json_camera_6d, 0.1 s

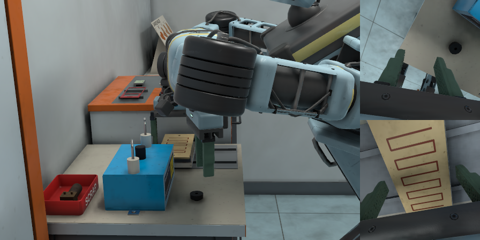R -9 57 1419, 3 96 27, -100 1 10, 106. L 50 91 1045, 3 96 28, -21 -27 94, 47. Base. Camera 1290, -4 -96 -27
{"right": {"position": [-0.009, 0.057, 1.419], "rotation": [-0.091, 0.275, -0.957, -0.995, 0.008, 0.097], "gripper": 0.106}, "left": {"position": [0.050, 0.091, 1.045], "rotation": [-0.978, 0.090, -0.189, -0.206, -0.271, 0.940], "gripper": 0.047}, "base": [0.000, 0.000, 0.000]}

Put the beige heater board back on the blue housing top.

{"right": {"position": [-0.009, 0.064, 1.420], "rotation": [-0.091, 0.274, -0.957, -0.995, 0.006, 0.096], "gripper": 0.106}, "left": {"position": [0.050, 0.091, 1.045], "rotation": [-0.978, 0.090, -0.188, -0.206, -0.271, 0.940], "gripper": 0.047}, "base": [0.000, 0.000, 0.000]}
